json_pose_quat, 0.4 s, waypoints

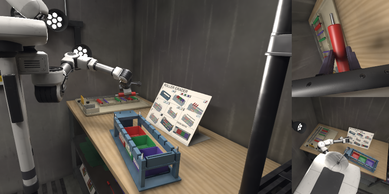R 727 185 189, 36 64 -68, -10 -70 -71, 29. Base. Camera 175 -943 516, 51 82 -27, 85 -52 4
{"arm": {"position": [0.727, 0.185, 0.189], "rotation": [0.371, -0.908, 0.118, -0.151], "gripper": 0.029}, "base": [0.000, 0.000, 0.000]}

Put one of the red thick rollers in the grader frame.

{"arm": {"position": [0.727, 0.184, 0.190], "rotation": [0.372, -0.908, 0.118, -0.152], "gripper": 0.001}, "base": [-0.034, -0.077, -0.002]}
